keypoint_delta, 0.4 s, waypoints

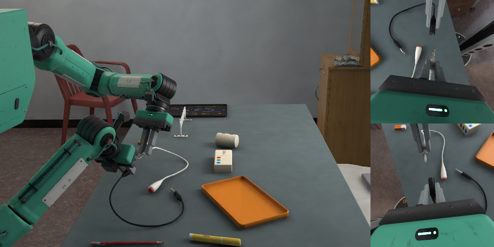R -181 538 1152, 23 76 61, 93 1 -37, 16. L -141 533 1269, -26 80 -54, -90 0 43, 12. Camera 1482, -1 34 94, 100 4 0

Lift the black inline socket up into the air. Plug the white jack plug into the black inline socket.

R527487506517500494488500504 L526487481517500492496500504
